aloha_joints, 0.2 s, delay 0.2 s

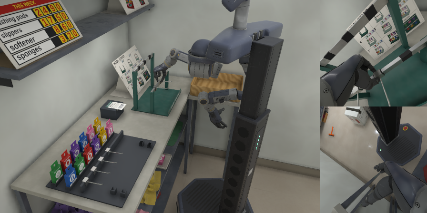R joints -18 -16 -14 90 -15 -109 -73, 147 -230 -22, -10 -90 -43, -49 42 -76, 96, tips 15 -12 123, 21 106 124, 4 106 125, -13 107 122, -28 104 102. L joints -66 68 76 56 -89 -59 42, 584 -63 168, 0 2 -100, -92 -39 -1, 6, tips 17 -32 124, 17 -60 126, 6 -45 63, -10 -43 56, -22 -42 51. Torso joints 672. Base. Camera -536 1167 944, 58 -64 -51, -74 -68 1
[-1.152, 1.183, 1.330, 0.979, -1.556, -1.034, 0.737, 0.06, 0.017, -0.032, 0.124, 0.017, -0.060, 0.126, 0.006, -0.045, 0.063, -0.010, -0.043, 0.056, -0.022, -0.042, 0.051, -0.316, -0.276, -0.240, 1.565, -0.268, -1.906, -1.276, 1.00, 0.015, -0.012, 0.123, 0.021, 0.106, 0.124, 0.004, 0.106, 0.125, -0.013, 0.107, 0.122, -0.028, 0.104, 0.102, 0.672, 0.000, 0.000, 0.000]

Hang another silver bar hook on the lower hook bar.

[-1.153, 1.184, 1.330, 0.980, -1.555, -1.034, 0.736, 0.07, 0.017, -0.030, 0.124, 0.017, -0.061, 0.126, 0.006, -0.045, 0.063, -0.010, -0.044, 0.056, -0.021, -0.042, 0.050, -0.316, -0.276, -0.240, 1.565, -0.268, -1.906, -1.276, 1.00, 0.015, -0.012, 0.123, 0.021, 0.106, 0.124, 0.004, 0.106, 0.125, -0.013, 0.107, 0.122, -0.028, 0.104, 0.102, 0.672, 0.000, 0.000, 0.000]
